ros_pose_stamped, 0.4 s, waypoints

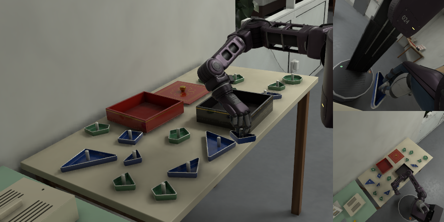R 342 -66 124, -5 3 -100, -83 55 6, 6, tips 12 30 105, 20 50 106, 5 49 105, -8 34 51, -18 33 47. Base. Camera 222 1025 673, 28 -87 -40, -96 -27 -8
pose: {position: {x: 0.3415, y: -0.0659, z: 0.1238}, orientation: {x: 0.473, y: -0.881, z: -0.024, w: 0.014}}
gripper: {position: 0.0062}
thumb: {thumb_x: 0.0125, thumb_y: 0.0305, thumb_z: 0.1049}
index: {index_x: 0.0199, index_y: 0.0496, index_z: 0.1060}
middle: {middle_x: 0.0054, middle_y: 0.0489, middle_z: 0.1054}
ring: {ring_x: -0.0083, ring_y: 0.0343, ring_z: 0.0513}
little: {little_x: -0.0181, little_y: 0.0334, little_z: 0.0466}
base: {forward: 0.0000, left: 0.0000, turn_left: 0.000}

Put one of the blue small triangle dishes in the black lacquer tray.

pose: {position: {x: 0.3414, y: -0.0667, z: 0.1240}, orientation: {x: 0.473, y: -0.881, z: -0.024, w: 0.014}}
gripper: {position: 0.0000}
thumb: {thumb_x: 0.0134, thumb_y: 0.0366, thumb_z: 0.1027}
index: {index_x: 0.0200, index_y: 0.0457, index_z: 0.1057}
middle: {middle_x: 0.0052, middle_y: 0.0469, middle_z: 0.1050}
ring: {ring_x: -0.0083, ring_y: 0.0345, ring_z: 0.0511}
little: {little_x: -0.0179, little_y: 0.0334, little_z: 0.0466}
base: {forward: 0.0042, left: -0.0849, turn_left: -0.031}
